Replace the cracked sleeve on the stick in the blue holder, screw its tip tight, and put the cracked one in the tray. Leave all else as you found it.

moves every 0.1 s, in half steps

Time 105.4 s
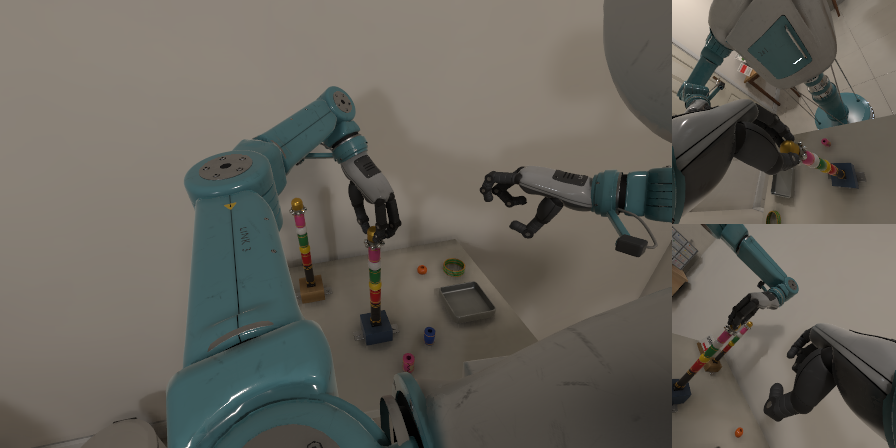C533 R564581377453579540439438550030t516516607i516578607m506544574e671555326 L511588381502600500438501579017t515469624i524438625m506437625e469545339

hold
Lt501485496i499509497m500507497
Lt500487497i499508498m500506498
L500500502t500491498i499505499m500504499
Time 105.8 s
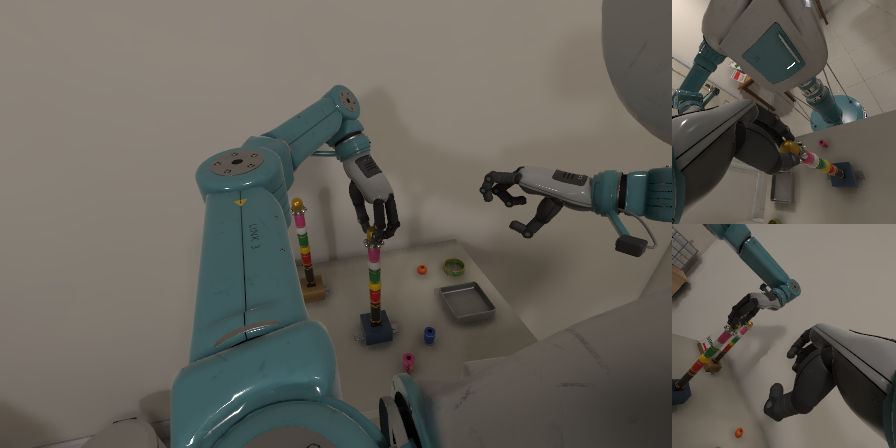C533 R563581377453579540439438550030t516516607i516578607m506544574e671555326 L511588381501600500441501580017t515470625i524438625m506437625e472544340

L498502502502500502500t500497499i499501499m500501499
L498502502500490502500t500500499i500499500m500499500
L498502502500450502500t500501500i500499500m500499500
L498502502500410502500t500501500i500498500m500498500e405500463
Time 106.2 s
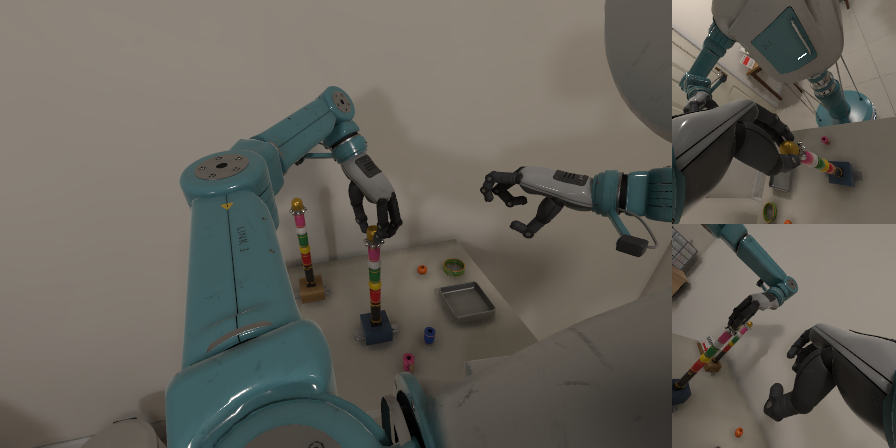C533 R564581377453579540439438550030t516516607i516578607m506544574e671555326 L511588382499600500423499564021t515472625i524437625m506435626e468544338

L498502500500392500500t500502500i500497500m500498500
L498500500500388500500t501505500i500495500m500495500e395488436
L500498500500386500500t501504500
L500498500500388498500i500497500m501498500
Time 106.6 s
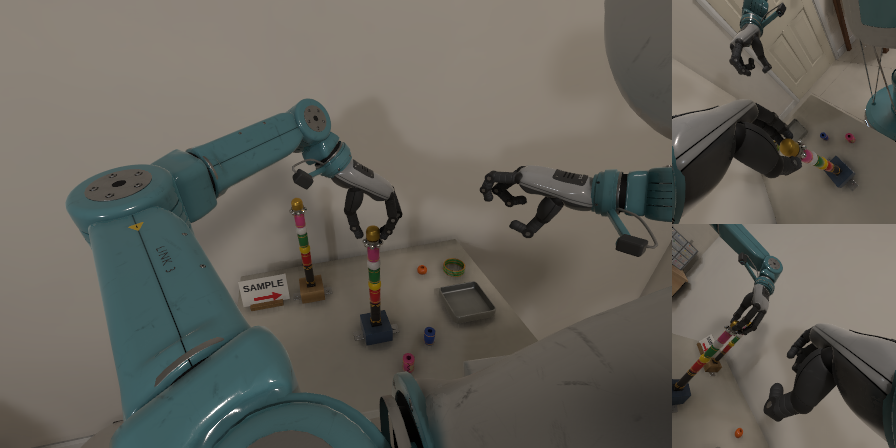C533 R563581377453579540439438550030t516516607i516578607m506544574e671555326 L511589382498600499401498488030t515476625i524432625m506431626e447542327

L500500500500398498500e449458447
L500498500502408498500
L502498498502414498500
L502500498500418498500e498448480
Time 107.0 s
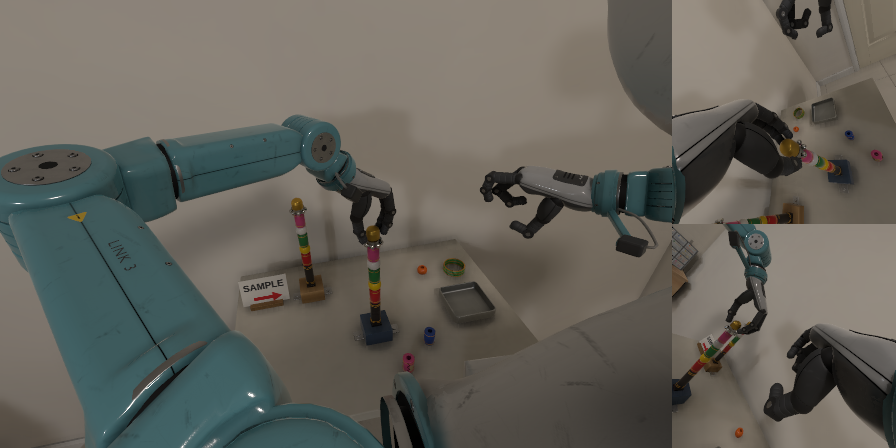C533 R563581377453579540439438550030t516516607i516578607m506544574e671555326 L511588382499600500424499435030t515476625i524431625m507431626e440533318

L500500500500418500500t500499500e511458495
L500500500500412500500e513488509
L500498500500406500500
L500498502500400500500
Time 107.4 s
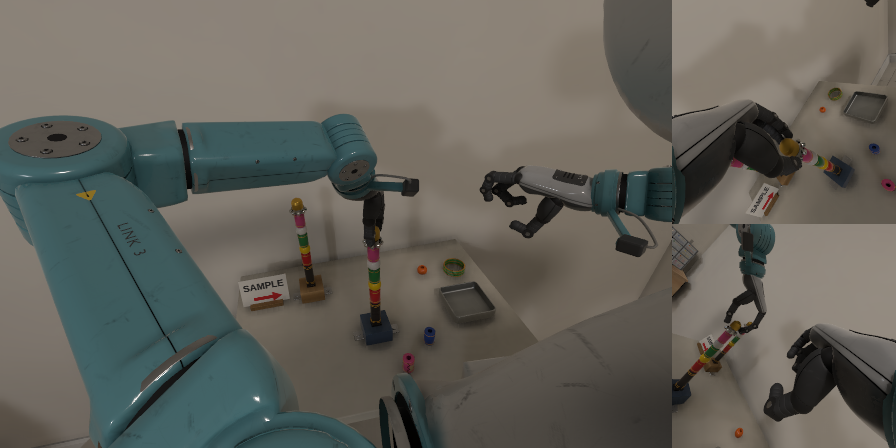C533 R563581377453579540439438550030t516516607i516578607m506544574e671555326 L511589381500600499477499403030t515475625i524431625m507431626e443528320

L500498504502392500500
L502500502502388502500e584478552
L500500500500388502500e592482551
L500500498498388502500e600478544
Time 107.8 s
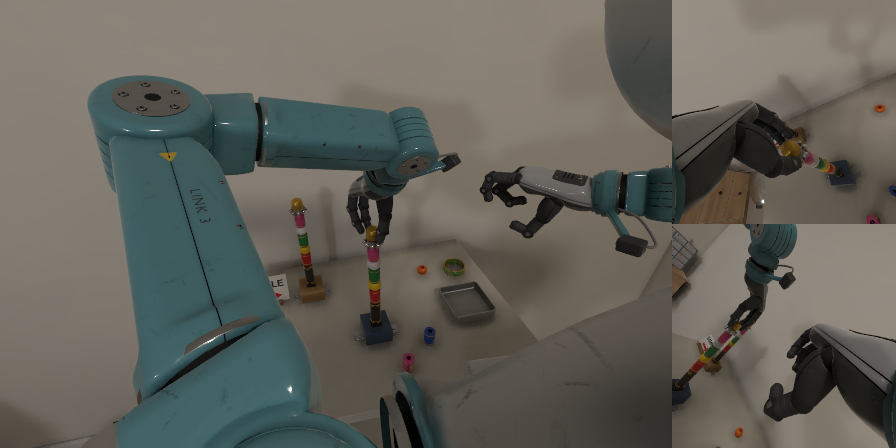C533 R563581377453579540439438550030t516516607i516578607m506544574e671555326 L511588382501600500553499415030t515475625i524431625m507431626e459523329

L500502498498388502500
L502500498500386502500
L502500498500388502500e581520532
L502500498498388502500e580516524
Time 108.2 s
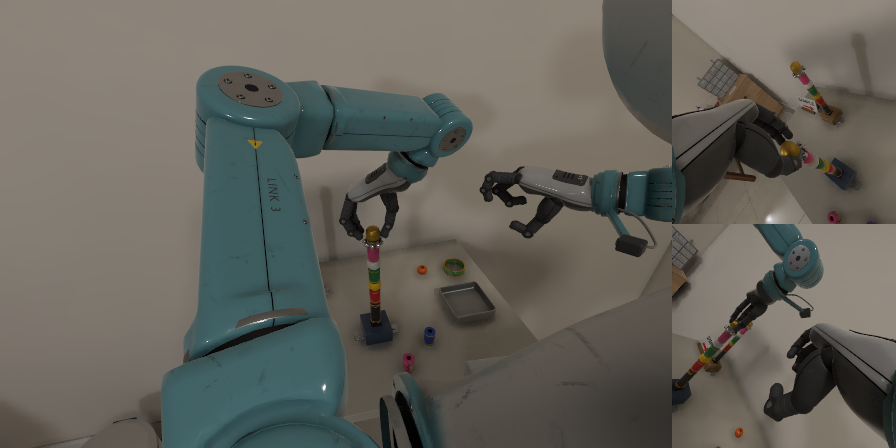C533 R563581377453579540439438550030t516516607i516578607m506544574e671555326 L510588382501600501600499492030t516475625i524431625m507431626e477524337

L502500498498388500500e575512517
L502500500500402500500e561512512
L500500500500428502500
L500500498500444500500e528512507
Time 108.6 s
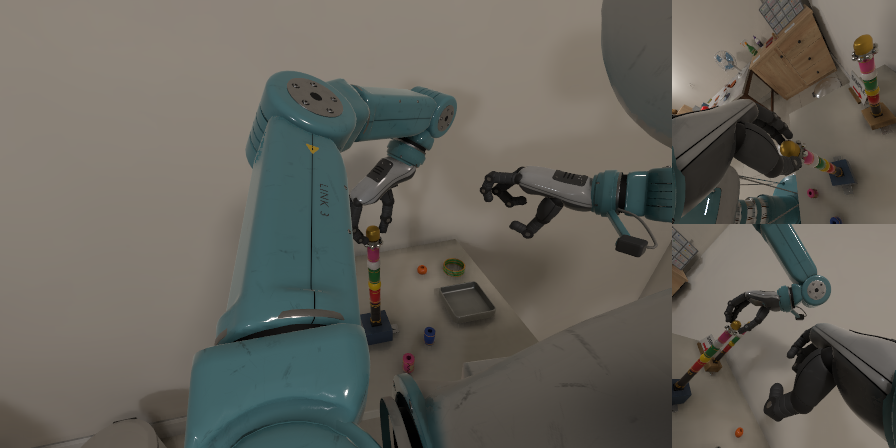C533 R563581377453579540439438550030t516516607i516578607m506544574e671555326 L511588382500600500584500554030t516475625i524431625m507431626e490527339

L500500500500448500500e526506504
Re500504500 L500500500500456500500e532494499
L500502500500476500500
L500496502500492500500
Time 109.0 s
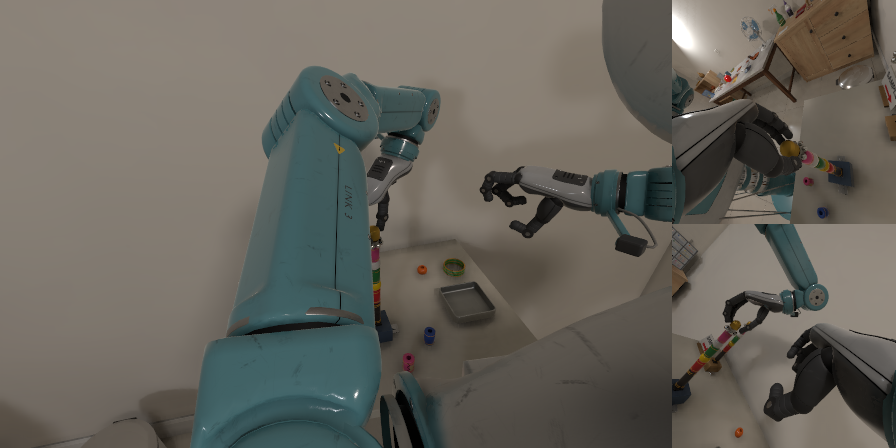C533 R563581377453579540439438550030t516516607i516578607m506544574e671555326 L511588382500600501568499573030t516475625i524431625m507431626e495527339

hold
hold
L500502500500502500500t500495500i500504500m500505500
Lt500494500i500505500m500506500
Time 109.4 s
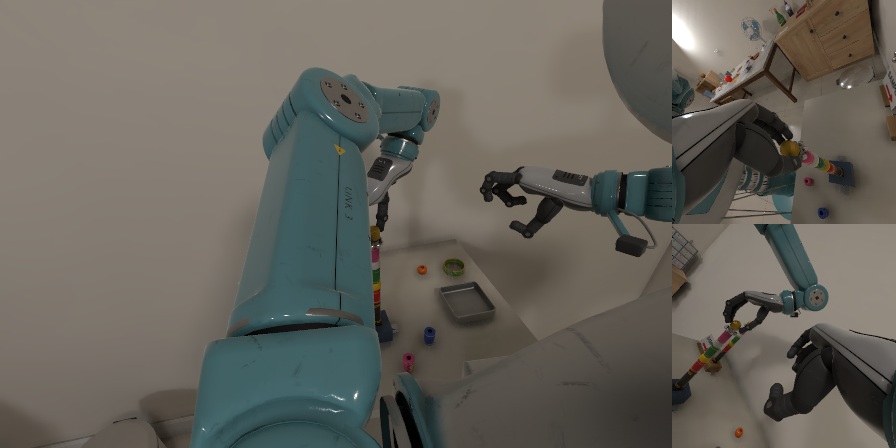C533 R563581377453579540439438550030t516516607i516578607m506544574e671555326 L511588382500600500568500573028t516474625i524432625m507432626e495527339

L500500500t500494500i500505500m500506500
L500500500500502500500t500495500i500505500m500506500
Lt499500499i500505500m500501499
Lt499498499i500501500m500502499
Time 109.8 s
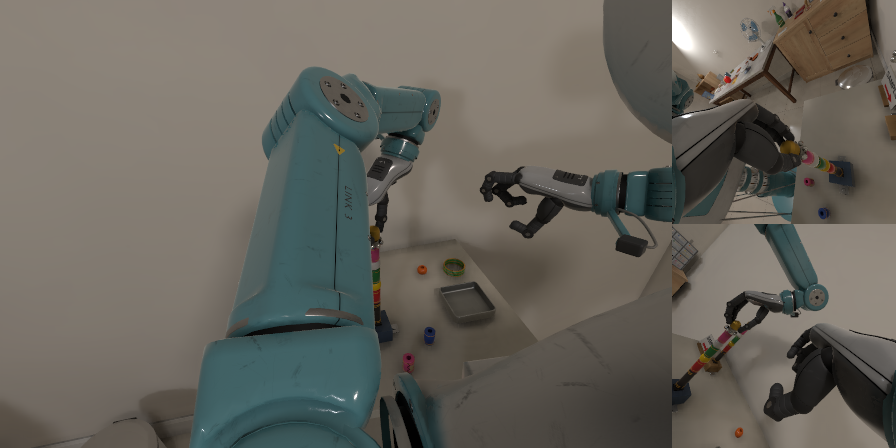C533 R563581377453579540439438550030t516516607i516578607m506544574e671555326 L511588382500600500569500573020t515472625i524438626m507436626e495527339

L500500502500502500500t500489497i499503499m500505498
L500500502500510500500t502482495i499505498m499508497
L500500500500544500500i499506498
L500500500500582500500t501485496m499509497
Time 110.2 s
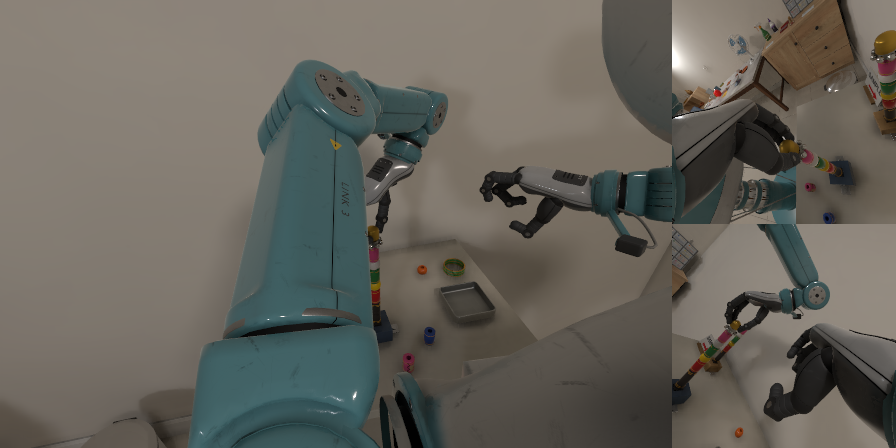C533 R563581377453579540439438550030t516516607i516578607m506544574e671555326 L511588382500600500578500562017t516469624i524438625m506437626e494525339

L500500500500602500500
L500500500500606498500t500484495i499507497e458446474
L498500500500606498500t500482494i499508497m500510496e438462476
L498502498500606500500t500480493i499509497m500511495e419488482
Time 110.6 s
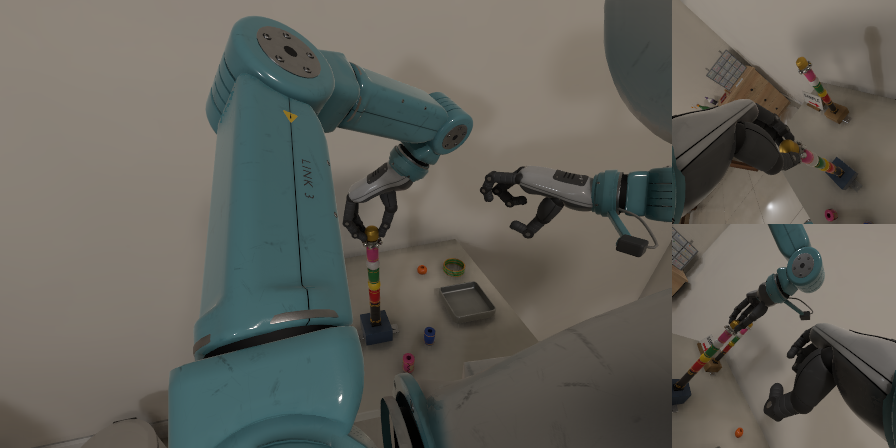C533 R564581377453579540439438550030t516516607i516578607m506544574e671555326 L511588382500600500600500491017t517469624i524438625m506437626e485516334

L500500500500604498500
L500500500500604498500
L500500500500606500500
L500500500500606500500
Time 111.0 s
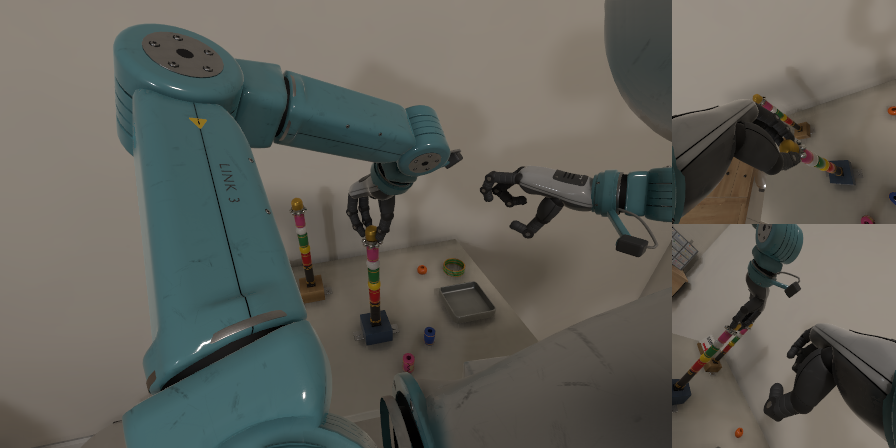C533 R563581377453579540439438550030t516516607i516578607m506544574e671555326 L511588382500600499564500423016t517469624i524438625m506437626e467515329

L500500500500604498500
L498500500500604498500e412524456
L498502500500604498500
L498502500498602498500e437532464
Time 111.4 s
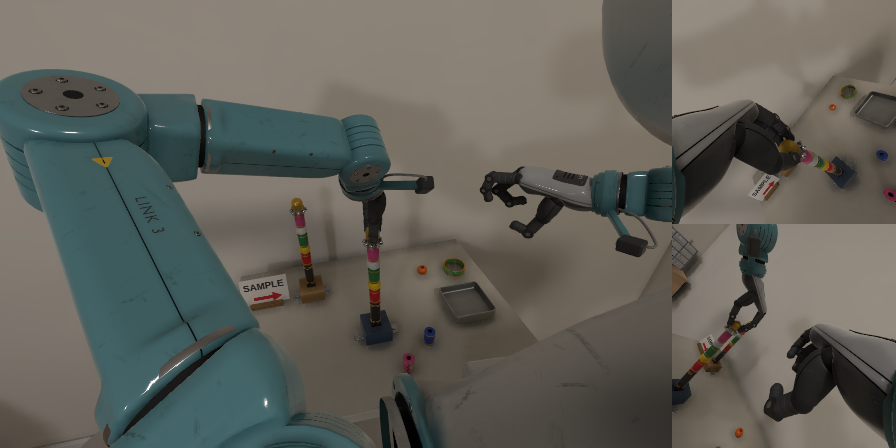C533 R563581377453579540439438550030t516516607i516578607m506544574e671555326 L511589381499600500483500401016t517469624i524438625m506437625e448520320

L498500502498592498500t499480494
L498500504500584498500
L500500502500580498500
L500500502498578498500
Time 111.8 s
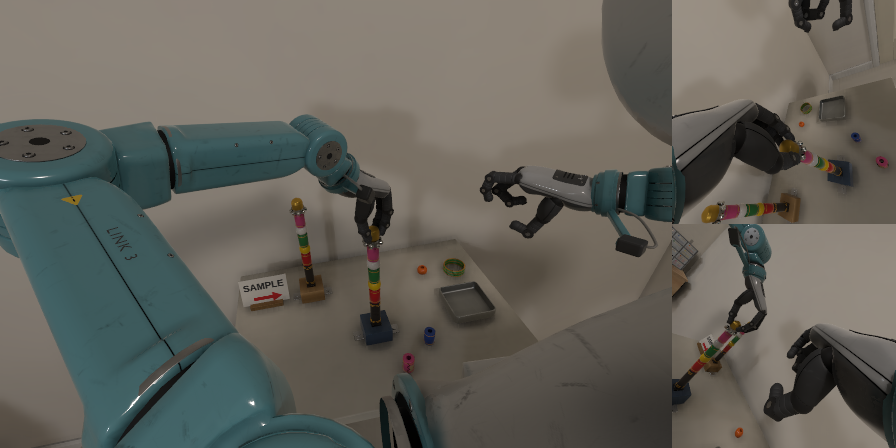C533 R563581377453579540439438550030t516516607i516578607m506544574e671555326 L511588382499600500429499429016t517469625i524438625m506437625e441527317

L500500502498578498500
L498500500500586500500
L500500500502598500500
L502500500500604500500e553538553
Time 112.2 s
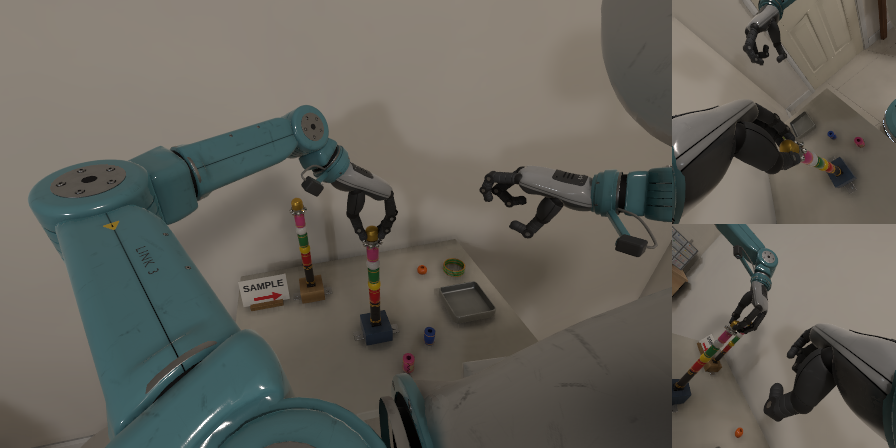C533 R563581377453579540439438550030t516516607i516578607m506544574e671555326 L510589382499600500403499477016t517469625i524438625m506437625e443539323

L502500500500608500500t498480493m500510496
L502500500500608500500e589516561
L500500500500608500500
L500500500500608500500
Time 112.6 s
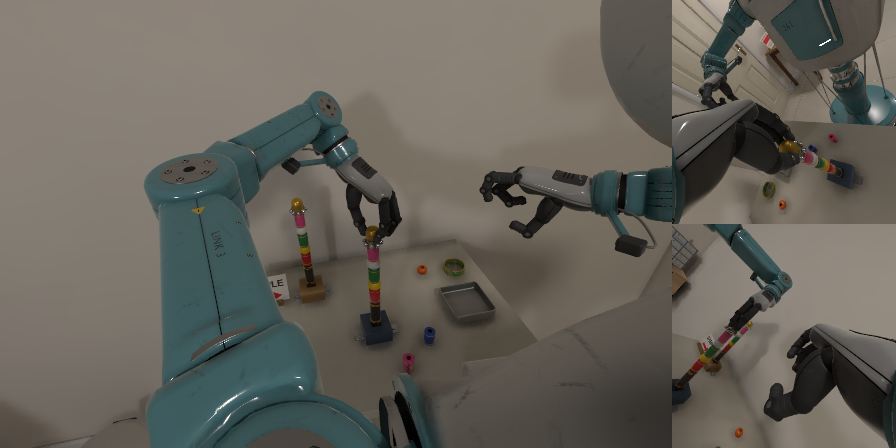C533 R563581377453579540439438550030t516516607i516578607m506544574e671555326 L510589382501600500420501561016t515469625i524439625m506437626e461543335

L502500500502608502500e620496543
L502500498502584502500
L500500498500542504500
Lt499483495i498507498m500510496
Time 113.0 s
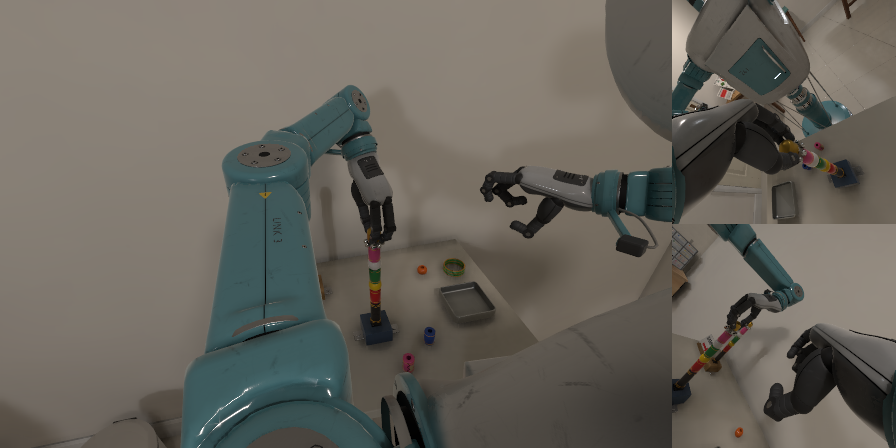C533 R563581377453579540439438550030t516516607i516578607m506544574e671555326 L511589382501600500457501590016t515469624i524439625m507437626e478543341

L498500502t499486496i498505499m500509497
hold
Li499506498
L500500500t500493498i500503499m500505498
Lt501500500i501500500m500501500
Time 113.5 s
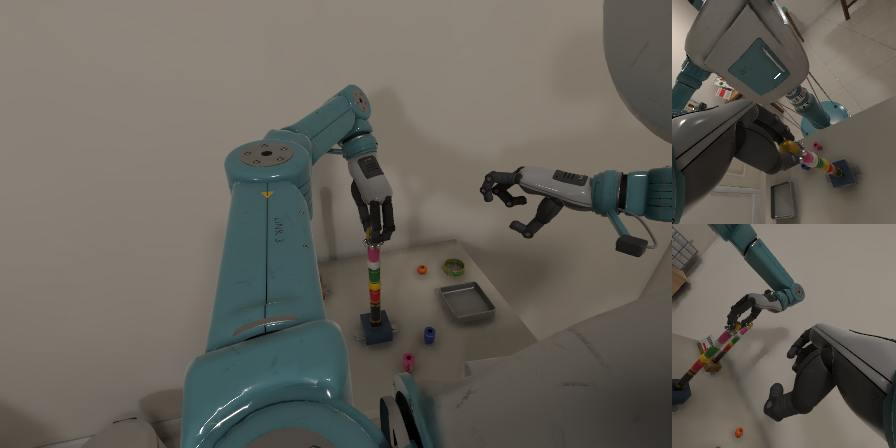C533 R563581377453579540439438550030t516516607i516578607m506544574e671555326 L511589382500600500457500590017t515470625i524438625m507436626e479543341

L500500500502476500500t500501500i500499500m500499500
L500500500502434502500t500501500i500498500m500498500
L498500500500404502500t500501500i499497500m500498500e397496466
L498500500498394500500t500502500i500497500m500497500
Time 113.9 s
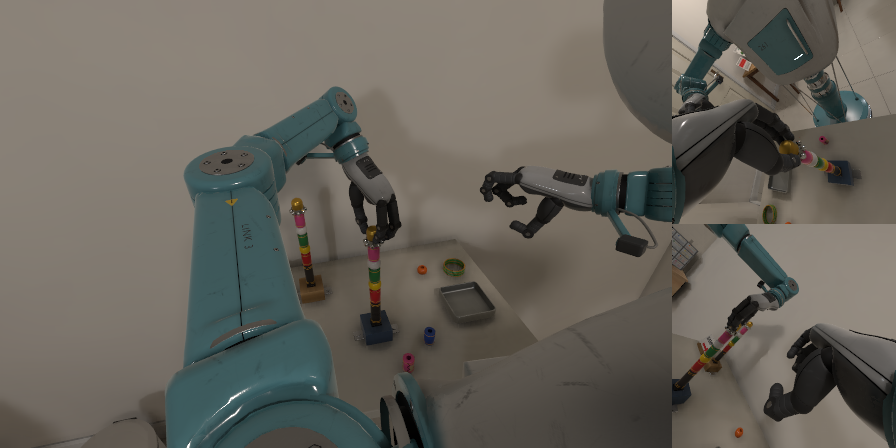C533 R563581377453579540439438550030t516516607i516578607m506544574e671555326 L511589382498600501425498567022t515472625i524436625m507434626e466543338

L500498500500392498500t500505499i500494500m500495499e393490446
L500500500500392498500m500496499
L498500500500392498500t500502500i500497500m499498499e417476438
L498500500500392498500
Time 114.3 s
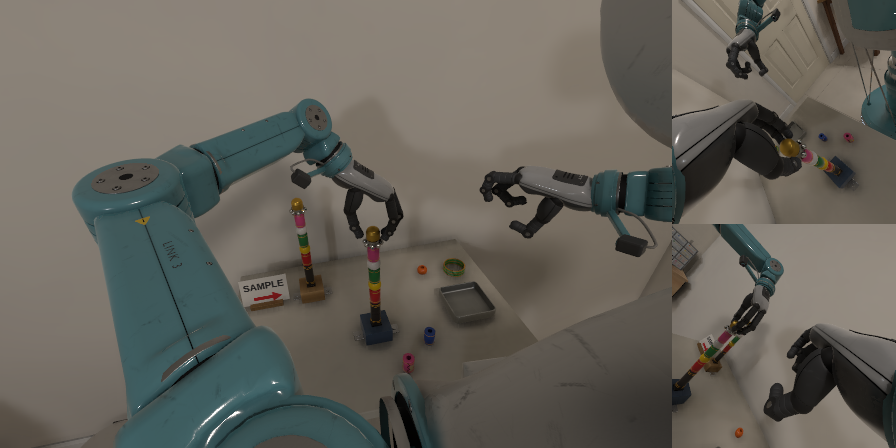C533 R563581377453579540439438550030t516516607i516578607m506544574e671555326 L511589382498600500400498504031t515476624i524430625m507430625e447540326

L500498498500398498500m500501500e456450450
L502498498500408498500
L502498500502416498500e496438474
L500502500502422498500
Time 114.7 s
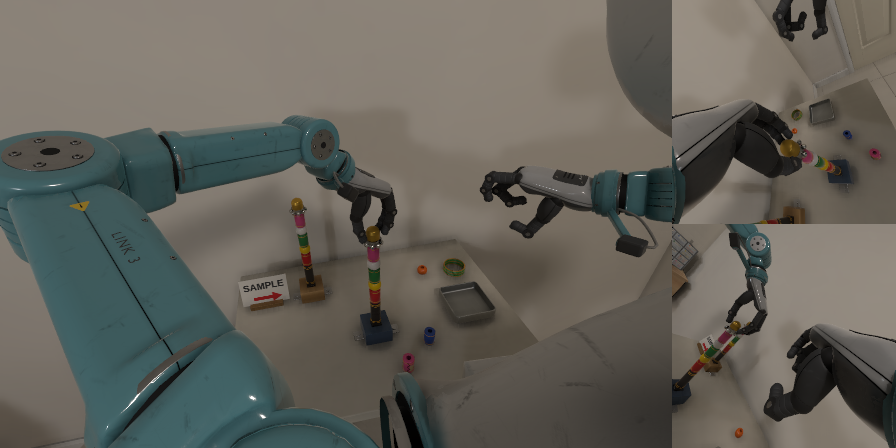C533 R563581377453579540439438550030t516516607i516578607m506544574e671555326 L511589382499600499421499438031t515476625i524430625m507431625e441528318

L500500500500424500500e511466495
L500498500500422500500e509498509
L500500500500410500500
L500500502500398500500
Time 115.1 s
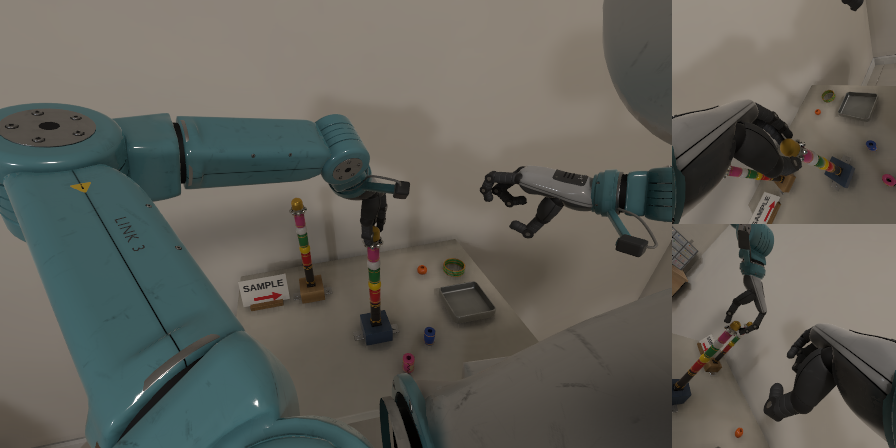C533 R563581377453579540439438550030t516516607i516578607m506544574e671555326 L511589381500600499476499403030t515476625i524430625m507431625e444524319

L502498502502392500500
L502498502502392500500
L500500500500392502500
L500500500498392502500e590492545
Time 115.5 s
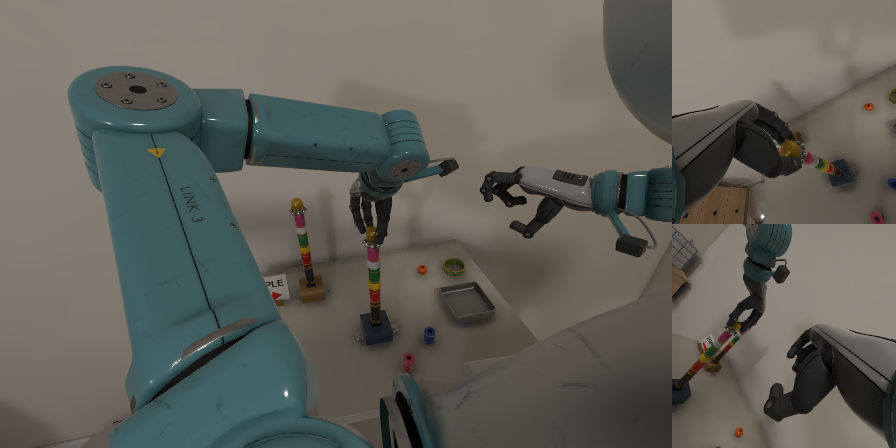C533 R563581377453579540439438550030t516516607i516578607m506544574e671555326 L511588382501600500551499414030t515476625i524430625m507431625e459521328

L500500498498392502500e597488537
L500500498500392502500
L502500498500394502500
L502502500498394500500e574524527
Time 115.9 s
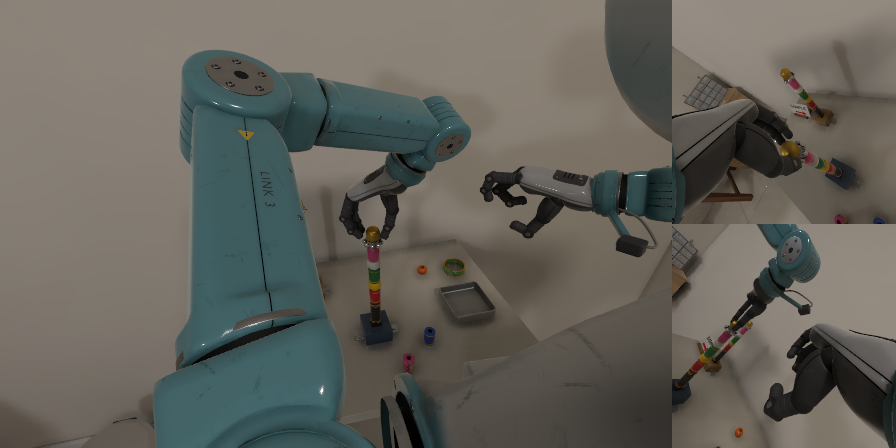C533 R563581377453579540439438550030t516516607i516578607m506544574e671555326 L511588382501600500597499476030t515476625i524430625m507431625e477522336

L500502500498394500500
L500500498500398502500e561522516
L502500498500418502500
L502498502500438502500
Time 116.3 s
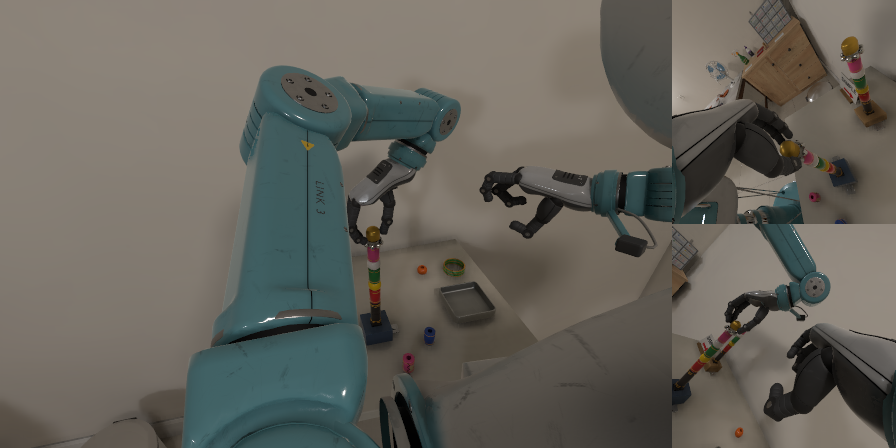C533 R563581377453579540439438550030t516516607i516578607m506544574e671555326 L511588382500600501589499546030t515476625i524430625m507431625e489526339

L500500500500448500500e519520508
L500502500500452500500e528498501
L500500500500468500500e528486497
L500498502500486500500
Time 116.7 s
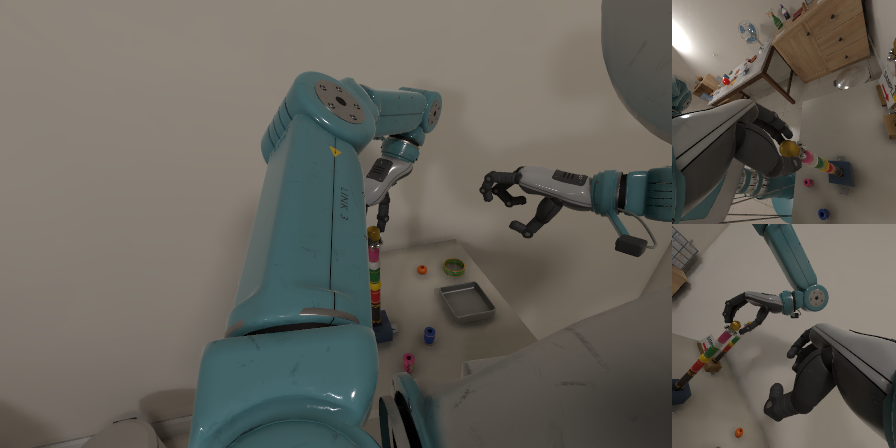C533 R563581377453579540439438550030t516516607i516578607m506544574e671555326 L511589382500600500569500572030t515476625i524430625m507431625e495528340

L500500500
hold
Lt500497500i500502500m500502500
Lt500494500i500505500m500505500
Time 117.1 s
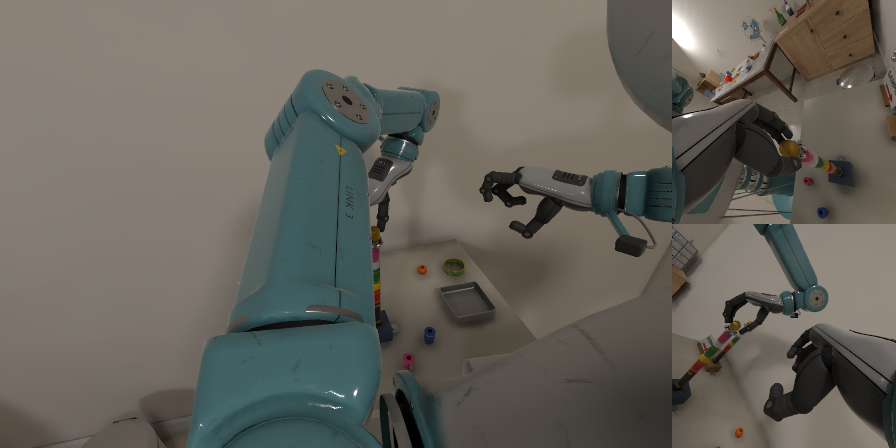C533 R563581377453579540439438550030t516516607i516578607m506544574e671555326 L511589382500600500568500573029t515475625i524431625m507431625e495528340

L498498500500502500500t500494500i500505500m500505500
Lt500494500i500505500m500505500
L500500500t500497500i500505500m500505500
L502500500500502500500t500497499i499502499m500502499
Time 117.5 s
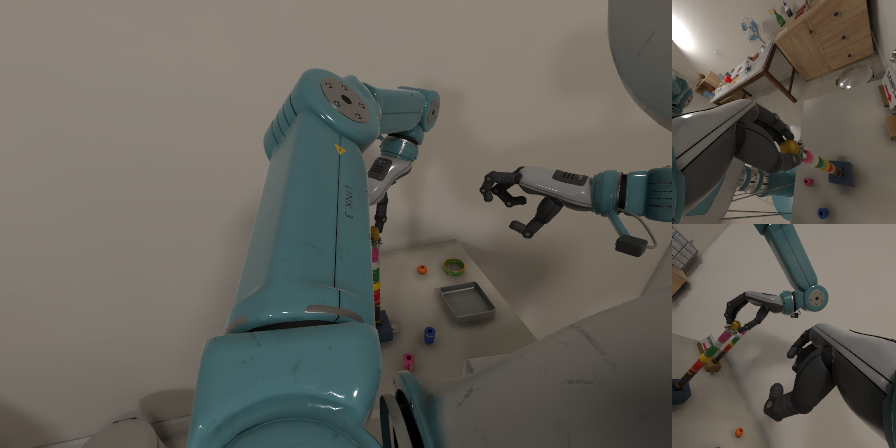C533 R563581377453579540439438550030t516516607i516578607m506544574e671555326 L511588382500600500568500573020t515471625i524436626m507436626e495527339

Lt501489497i499504499m499504498
L500500500500502500500t502481494i498507498m499507497
L500500500500504500500t502479493i499509497m499509496
L500500500500536500500t502480493i498511497m500510496
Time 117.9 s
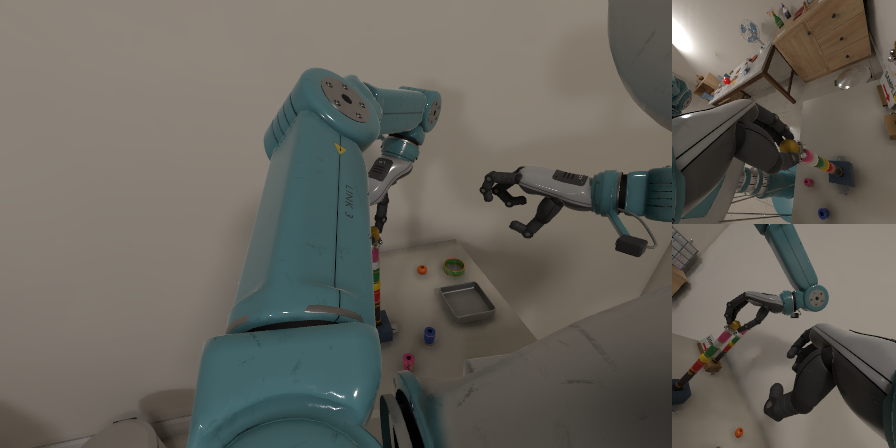C533 R563581377453579540439438550030t516516607i516578607m506544574e671555326 L511589382500600500570500571017t515468624i524436626m506437625e495527339

L500500500500576500500
L500500498502600498500i498511497
L498500500500606498500t501481493e456448476
L498500500500606500500e444462477
